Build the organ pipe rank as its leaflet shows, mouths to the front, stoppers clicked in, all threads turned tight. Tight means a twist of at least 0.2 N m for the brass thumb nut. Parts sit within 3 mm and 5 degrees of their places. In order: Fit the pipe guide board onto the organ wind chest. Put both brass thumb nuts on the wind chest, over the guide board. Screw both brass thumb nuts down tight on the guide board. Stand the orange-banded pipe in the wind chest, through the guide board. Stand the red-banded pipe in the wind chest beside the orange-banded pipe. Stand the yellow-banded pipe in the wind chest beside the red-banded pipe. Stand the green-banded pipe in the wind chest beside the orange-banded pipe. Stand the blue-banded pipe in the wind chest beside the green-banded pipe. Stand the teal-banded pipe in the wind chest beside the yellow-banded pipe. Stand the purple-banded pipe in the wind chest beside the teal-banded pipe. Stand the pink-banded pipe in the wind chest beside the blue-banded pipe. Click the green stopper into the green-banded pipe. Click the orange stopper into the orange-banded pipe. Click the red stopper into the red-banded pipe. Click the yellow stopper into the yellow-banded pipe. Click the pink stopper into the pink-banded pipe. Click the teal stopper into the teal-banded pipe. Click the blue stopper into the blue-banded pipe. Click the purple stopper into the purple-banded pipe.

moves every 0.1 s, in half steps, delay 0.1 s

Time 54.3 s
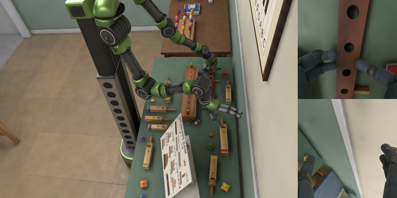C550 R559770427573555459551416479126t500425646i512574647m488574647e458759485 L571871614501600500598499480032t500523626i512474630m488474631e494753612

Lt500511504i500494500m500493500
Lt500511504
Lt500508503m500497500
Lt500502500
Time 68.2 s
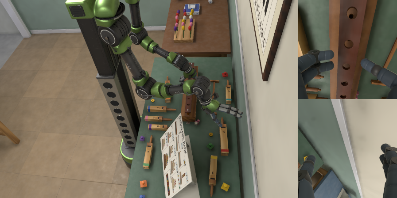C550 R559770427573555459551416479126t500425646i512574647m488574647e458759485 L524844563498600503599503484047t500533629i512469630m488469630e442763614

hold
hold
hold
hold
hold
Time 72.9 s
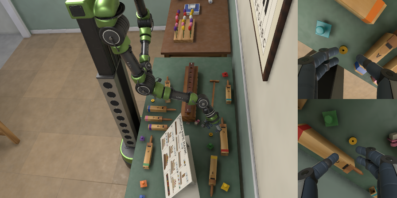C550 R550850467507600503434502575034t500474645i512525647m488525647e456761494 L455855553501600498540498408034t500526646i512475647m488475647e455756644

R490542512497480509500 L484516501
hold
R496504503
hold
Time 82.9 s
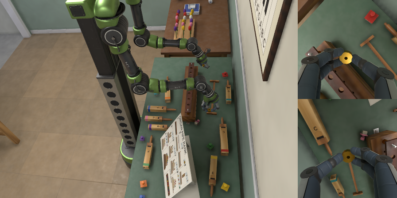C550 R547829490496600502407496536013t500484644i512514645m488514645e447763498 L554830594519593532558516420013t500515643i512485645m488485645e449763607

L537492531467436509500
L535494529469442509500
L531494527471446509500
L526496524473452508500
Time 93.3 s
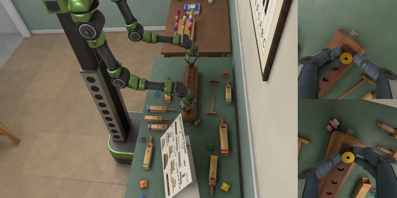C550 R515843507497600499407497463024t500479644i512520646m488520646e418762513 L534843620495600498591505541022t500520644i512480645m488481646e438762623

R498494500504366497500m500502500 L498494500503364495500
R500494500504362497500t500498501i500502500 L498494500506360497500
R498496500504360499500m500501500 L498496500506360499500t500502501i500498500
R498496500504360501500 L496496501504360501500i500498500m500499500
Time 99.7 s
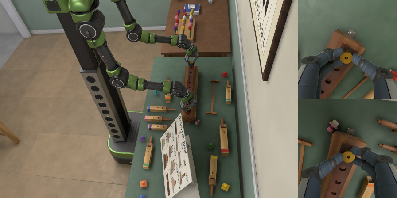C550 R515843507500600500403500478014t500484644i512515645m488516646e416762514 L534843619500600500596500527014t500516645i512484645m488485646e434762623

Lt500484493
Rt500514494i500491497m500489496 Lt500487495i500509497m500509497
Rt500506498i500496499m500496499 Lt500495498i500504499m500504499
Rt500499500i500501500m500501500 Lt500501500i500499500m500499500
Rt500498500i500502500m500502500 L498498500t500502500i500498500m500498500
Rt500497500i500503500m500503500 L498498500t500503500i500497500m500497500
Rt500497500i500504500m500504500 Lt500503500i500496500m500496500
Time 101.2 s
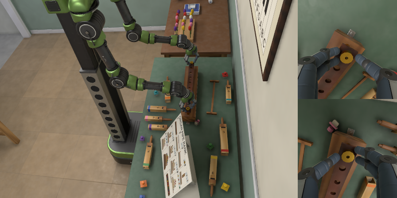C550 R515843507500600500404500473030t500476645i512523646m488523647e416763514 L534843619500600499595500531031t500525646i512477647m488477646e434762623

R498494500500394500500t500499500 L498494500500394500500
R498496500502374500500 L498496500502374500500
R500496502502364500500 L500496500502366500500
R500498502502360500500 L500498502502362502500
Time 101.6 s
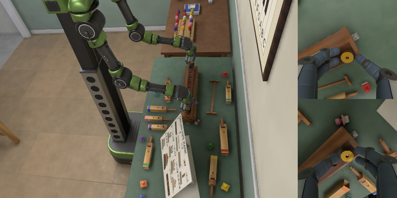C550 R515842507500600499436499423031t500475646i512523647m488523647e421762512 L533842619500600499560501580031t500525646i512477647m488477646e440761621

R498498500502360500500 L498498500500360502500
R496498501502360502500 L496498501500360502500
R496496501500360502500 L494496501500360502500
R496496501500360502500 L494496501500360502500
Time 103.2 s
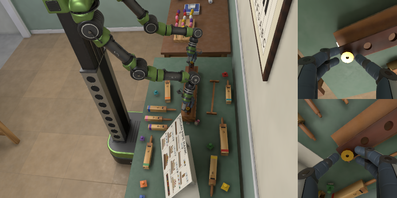C550 R515842507499600501555500584031t500475646i512523647m488523647e446752517 L533842619499600501449500414031t500525646i512477647m488477646e465752628

R498498498498360498500 L498498498500360498500
R498498498498360498500 L500498498500360498500
R500498498500360498500 L500498498500360498500
R500498500500360498500 L500498500499360496500
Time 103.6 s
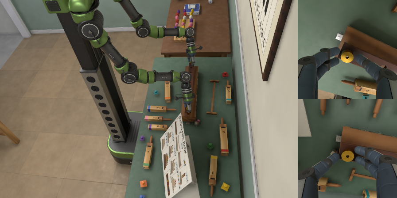C550 R515842507498600500477500597031t500475646i512523647m488523647e431759518 L533842619498600500527501404031t500525646i512477647m488477646e450759628

R500500500501362496500t500503500i500498500m500497500 L500498500501362496500t500497500i500503500m500501501
R500500500501378496500t500505500i500495500m500494500 L500500500501378496500t500494500i500505500m500504501
R502502500501402496500t500505500 L502502500501402496500i500505500
R502502500501438496500t500505500i500495500m500494500 L502502500501438496500t500495500i500506500m500506500
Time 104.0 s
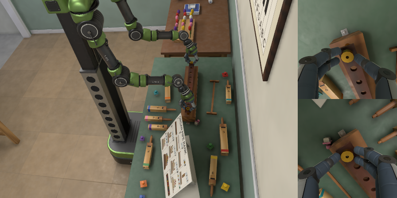C550 R515842507498600500416499554025t500478646i512520647m488520647e419762516 L533842619498600499586501450025t500521646i512480647m488478647e437762625

R500502500499468496500t500503499i500498499m500497499 L500502500t500497499i500502499m500502499
R500500500t500511496i500492497m500491497 Lt500491496i500506497m500507497
R498500500500500498500t500517493i500488496m500486495 L498500500t500484493i500512495m500511496
R498500500502518500500 L498500500500518500500t500481491i500514494m500513495
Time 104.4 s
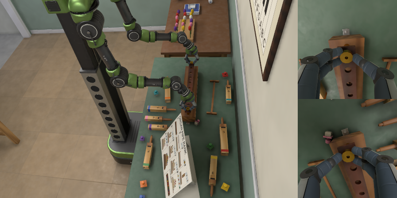C550 R515843507500600499407501536016t500483645i512516646m488517646e416763515 L534843619500600499595500467017t500517645i512483646m488484646e434762625

R498498500502542500500i500489496m500486495 L498498500500542500500t500484493i500513495m500510496
R498498500500574500500t500514494 L496498501500574500500i500514495m500510496
R498498500500604500500t500513495i500491497m500488496 L496498501500602500500t500481492i500516495m500512496
R498498498498624500500t500514494i500490496m500487495 L496498501500624498500t500477489i500519493m500515494
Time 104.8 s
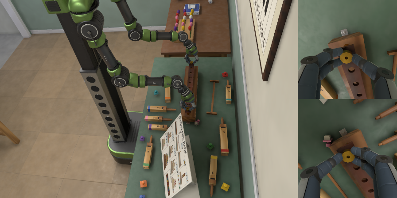C550 R515843506500600500420500560015t500483644i512515645m488516646e417762516 L534843619499600500583501444015t500516644i512483646m488485645e436762625

R498498498498636500500t500516493i500489496m500486494 L498498500498636498500t500476488i500520492m500516493
R496498501498640500500t500518492i500488495m500485494 L498498500498640498500i500519492
R496498501498640500500t500517493 L498498500498642500500t500478489i500518493m500515494
R496498501498640500500i500487495 L498498500498642500500t500478490i500517493m500514494
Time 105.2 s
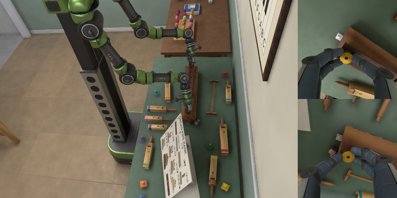C550 R515843506500600500485500599015t500483644i512515645m488515646e428760518 L533843619500600501520501402014t500516644i512484646m488485645e446760627

R498498500498640502500m500485494 L498498500498642502500
R498498500500640502500 L498498502498640502500
R498498500500640502500 L498498502500640502500
R498498502500640502500 L498498502500640502500t500479491i500516494m500514495
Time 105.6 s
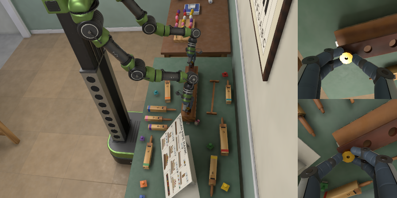C550 R515843506501600500569500573014t500483644i512515645m488515646e447752517 L533843619501600500435501424014t500516644i512485646m488486645e465752627

R498498502502640502500 L498496502500640502500
R498498502502640502500 L498496502500640502500
R498498502502640502500 L498498502500642502500m500513495
R500498502502640502500 L500498502502642502500t500480491i500515494
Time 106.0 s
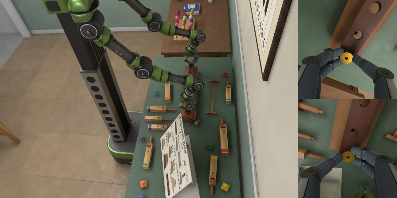C550 R514843507500600499599500510014t500483644i512515645m488515646e454748514 L533843619501600500401501485014t500516644i512485646m488485645e472748624

R500498500502640500500 L500498500502642502500
R500498500504640499500 L500498500502640500500t500481491m500512495
R500498500504642497500 L500498500502640500500
R500498500504642497500 L500498500502640500500
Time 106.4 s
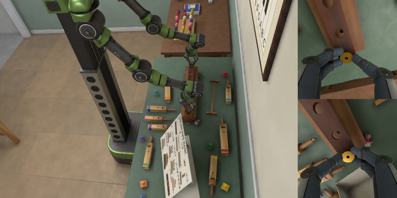C550 R515843507500600499576500435014t500483644i512514645m488515646e452749509 L533843620500600499421501561014t500516644i512485646m488485645e471749619

R500498500502642498500 L500498500502642500500
R500498500502640498500 L500498500502642498500
R500498500502640498500 L500498500502642498500
R500498500502640498500 L500498498502642498500
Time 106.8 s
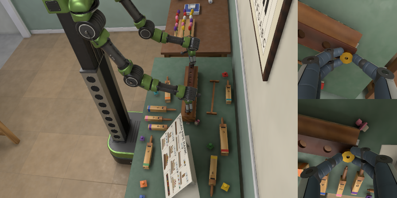C550 R515843507499600499505499400014t500483644i512514645m488515646e439756508 L533843620500600499490501600014t500516644i512484646m488485645e458756618

R500500498502642498500 L500498498502642498500t500480491i500516493m500514494
R500500498501642496500i500489496m500486495 L500498498502642498500
R500500498499640496500 L500498498501640496500
R500498498499624496500 L500498498501624496500
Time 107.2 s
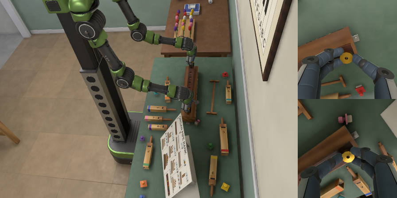C550 R515843507499600500431499428014t500483644i512514645m488515646e424761511 L534843620499600499566502575014t500516644i512485646m488486645e443761621

R500498498499602496500 L498498498501602496500
R498498498501568496500 L498498498499568496500
hold
Rt500514495i500491497m500488495
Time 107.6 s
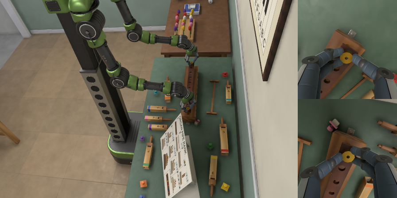C550 R515843507500600500403500476014t500483644i512515645m488515646e416762514 L534843619500600500596501529014t500516644i512485646m488486645e435762623

Rt500515494i500489496m500487495 Lt500483493i500514495m500511496
R498498498498500498500 Lt500486495i500511496m500508497
Rt500513495i500491497m500489496 L498498500
Rt500515494i500490496m500487495
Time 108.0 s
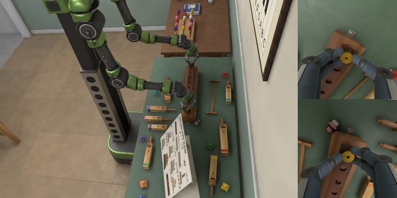C550 R515843507500600500402500478015t500483644i512514645m488515646e415763514 L534843619500600499597500526015t500517644i512484646m488485645e434762623

Rt500512495i500492497m500490496 Lt500486495
Rt500507498i500496499m500494498 Lt500491497i500507498m500506498
Rt500502500i500499500m500499500 Lt500498499i500502499m500502499
Rt500499500i500501500m500501500 Lt500501500i500499500m500499500
Rt500498500i500502500m500502500 Lt500502500i500498500m500498500
Rt500497500i500504500m500503500 Lt500503500i500497500m500497500
Rt500496500i500505500m500506500 Lt500504500i500496500m500496500
Rt500495500i500506500m500507500
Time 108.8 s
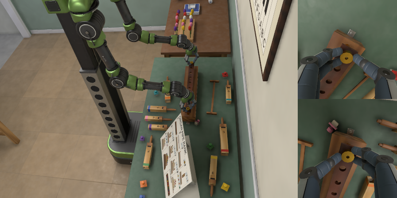C550 R515843507500600500402500478020t500480645i512517646m488518647e415763514 L534843619500600499597500526020t500519645i512482646m488483645e434762623

Rt500497500m500504500 Li500497500m500497500
Ri500503501 Lt500502500i500498500m500497500
Lm500498501
R498498502500494500500 L498498500502494500500i500499500m500498501
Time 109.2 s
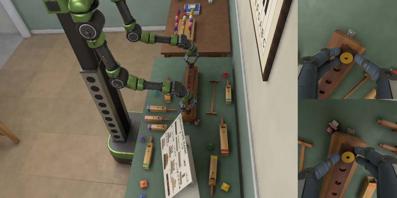C550 R515843507500600500402500478030t500476645i512523646m488523647e415763514 L534843619500600499597500526028t500523645i512478646m488478645e434762623

R498498500500474500500 L498496500500474500500
R498496500500446500500 L498494498500446500500i500499500
R498496500500412500500 L498494500500412500500
R498494500502388500500 L498494500500388500500
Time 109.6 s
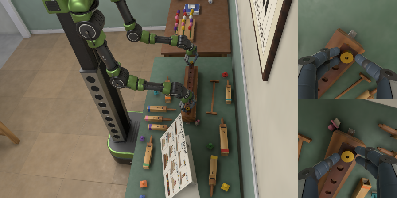C550 R515843507500600499408500461030t500476645i512523647m488523647e416762514 L534843619500600499590500543030t500524645i512477646m488477646e435762623

R498496502502370500500 L498496500502372500500
R500496500502364500500 L500496500502364500500
R500498502502360500500 L498498502502360502500
R498498500502360502500 L498496502502360502500
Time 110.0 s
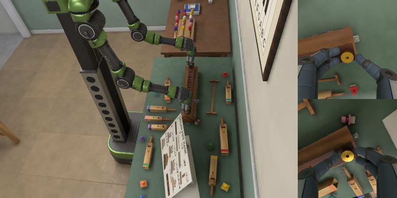C550 R515842507501600500468500405030t500476645i512523647m488523647e429759509 L534843619501600499528500596030t500524645i512477646m488477646e447759619

R498496500500360502500 L496498501500360502500
R496496501500360502500 L496496501500360502500
R496496501500360502500 L496498501500360502500
R494496501500360502500 L496496501498360502500
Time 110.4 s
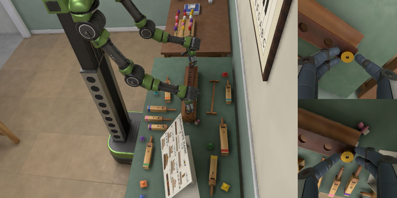C550 R515842507501600500538500407030t500476645i512523647m488523647e440755507 L534843619501600500459500591030t500524645i512477646m488477646e459755617

R494496501498360502500 L494496501498360502500
R496498501498360502500 L494496499498360502500
R496498499498360502500 L496496499498360502500
R496496499498360502500 L496498499498360502500
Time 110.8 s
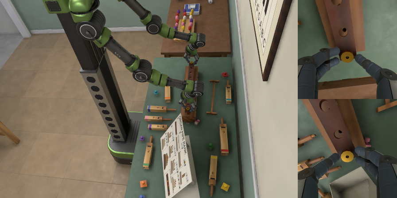C550 R515842507501600501593500464030t500476645i512523647m488523647e452749509 L533842619501600501405500533030t500524645i512477646m488477646e471749619

R496496499496360501500 L496498499496360501500
R496496499496360501500 L496498499496360501500
R496498499496360501500 L496496499496360499500
R498498498498360500500 L498496498498360498500
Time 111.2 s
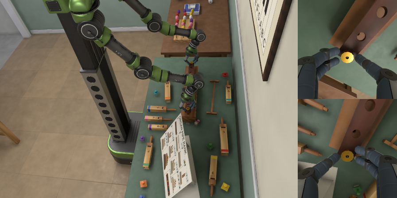C550 R515842507500600501590500543030t500476645i512523647m488523647e453749514 L533843619500600501411500454030t500524645i512477646m488477646e471748625

R498498498498360500500 L498498498498360498500
R498498498498360498500 L500498498498360498500
R500498498498360498500 L499498496498360498500
R500498498498360498500 L500498498498360498500
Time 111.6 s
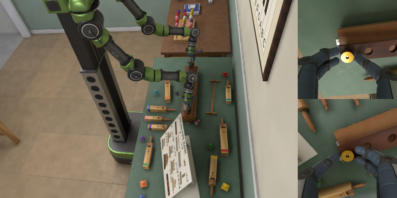C550 R515842507499600501531500595030t500476645i512523647m488523647e442755518 L533843619499600501473501404030t500524645i512477646m488477646e460755628

R500498498500360498500 L500498498500360498500
R498500498499360496500 L500498500500360498500
R500500500499360496500 L500498500499360496500
R500500500499366496500t500504500i500495500m500495500 L500498500499364496500t500496500i500504500m500504500
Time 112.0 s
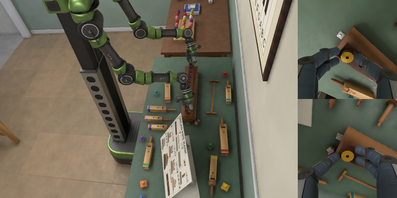C550 R515842507498600500452499588030t500476645i512523647m488523647e427760517 L533843619498600500551501414030t500524645i512477646m488477646e445760627

R502500500501386496500 L500500498501384496500
R502502500501412496500t500504500i500494500m500495500 L502502500501412496500m500505500
R502502500501448496500t500504500i500495500m500495500 L502502500501448496500t500496500i500504500m500505500
Rt500501500i500499500m500499500 Lt500501500i500504500
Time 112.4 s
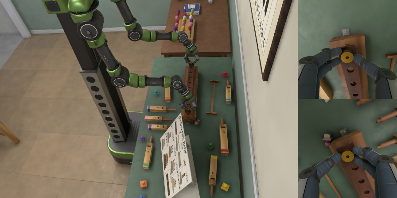C550 R515843507499600499409499542022t500480645i512518647m488519647e417762516 L534843619499600499592501462023t500520645i512480646m488481646e435762625

Rt500510496i500492497m500492497 Lt500501500i500499500m500500499
R498498500502504498500t500520491i500484493m500484493 L498500500502504498500t500488495i500508497m500509496
R498498500500524498500t500525487i500480491m500479491 L498500500500524500500t500476489i500517493m500518492
R498498500500550500500t500523489m500481492 L498498498500550500500
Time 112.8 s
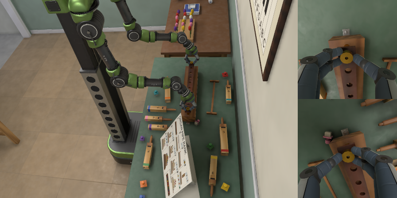C550 R515843506500600500408500540015t500483644i512515646m488516646e416763515 L534843619500600500593500464016t500517644i512483645m488484645e434762625

R498498500500584500500t500524488i500481492m500480491 L498498500500584500500t500481492i500515495m500516495
R498498500500610500500t500525488m500479491 L498498500500610498500t500480491i500517494m500516494
R498498500500628498500 L498498500500628498500t500478490i500518493m500517493
R498496500498636500500 L498498500498636500500t500475487i500520491m500519491
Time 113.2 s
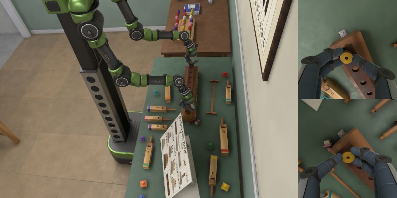C550 R515843506500600501443499582014t500483644i512514645m488516646e423761517 L533843619500600501560501420015t500517643i512484646m488486645e441761626

R498496500498640500500 L498498500498640500500t500473486i500522490m500521490
R498498500498642500500 L498498500498642500500m500520491
R498498500498642500500t500523488 L498496500498642500500t500474487
R498496500498640502500 L498496500498640502500i500521491
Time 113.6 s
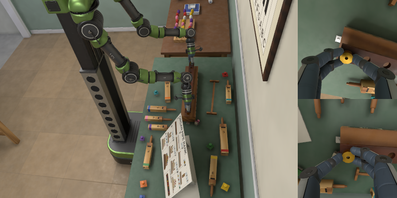C550 R515843506501600500521500598014t500484644i512514645m488516646e437757518 L533843619501600501483501401014t500516643i512485645m488486645e455757628

R498496500500640502500 L498496500498640502500
R498496500500640502500 L498496500500640502500
R498496500500640502500 L498496502500640502500
R498496500500640502500 L498496500500640502500
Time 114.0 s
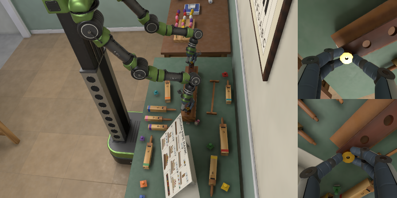C550 R514843507501600500585500552014t500484643i512514645m488515646e451750516 L533843619501600500417501444014t500516643i512485645m488486645e469750626

R498498500502640502500 L498496502500640502500
R500498500502642502500 L498496502502642502500
R500496500502642502500 L498496502502642502500
R500496500502642502500 L500498500502642502500
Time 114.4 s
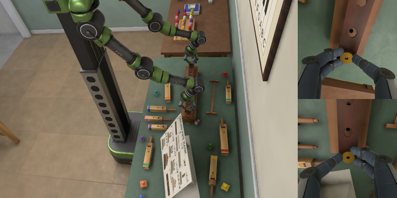C550 R515843507500600500599500484014t500483643i512514645m488515646e455747512 L533843619501600499401501512014t500516643i512485645m488486645e473747623

R500498500502640500500 L500498500502640500500
R500498500502640500500 L500498500502640500500t500475488i500520491
R500498500502640500500 L500496500502640498500
R500498500502642498500t500523489i500483493m500481492 L500498500504642499500
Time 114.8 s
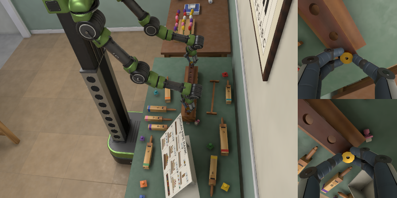C550 R515843507499600499548500412014t500483643i512513645m488515646e446752507 L533844620500600499448501586014t500516643i512485645m488486645e464752618

R500498500502642498500 L500498500504642497500
R500498500502642498500 L500498500504642497500
R500498498502642498500 L500498500502640498500
R498498498502642498500 L500498498502640498500
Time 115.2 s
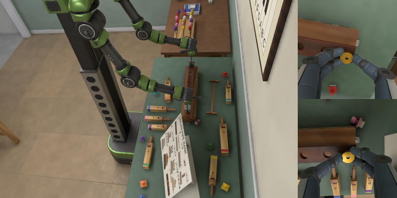C550 R515843507499600499469499405014t500483643i512514645m488515646e430759509 L534844620499600499527501596014t500516643i512485645m488486645e449759619

R498498498501640496500 L500498498502640498500
R498498498501636496500 L500498498501638496500
R498498498501618496500 L498498500501618496500
R498498500499592496500 L498496500499592496500
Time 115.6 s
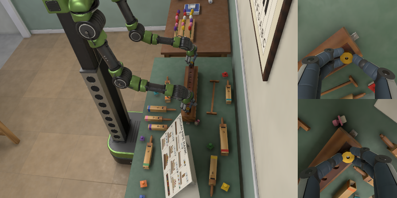C550 R515843507499600500415499447014t500483643i512513645m488515646e420762512 L534844619499600499583501556014t500516643i512485645m488486645e439762622

R498498500499556496500 L498496500499556496500
R498498500500528498500
Rt500522490i500484493 L500498500500510498500
hold
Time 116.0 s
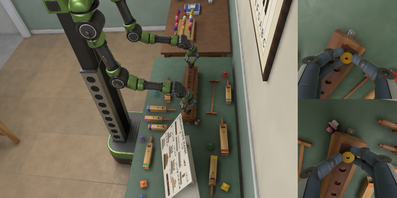C550 R515843507500600500403500478014t500483643i512514645m488515646e416763514 L534844619500600499596500527014t500516643i512485645m488486645e434762623

hold
hold
Rt500511496i500492497m500490497 L498496500t500488495i500510496m500510496
R498496500t500500499i500499500m500499500 Lt500501500i500501500m500501500
Rt500499500i500501500m500501500 Lt500501500i500499500m500499500
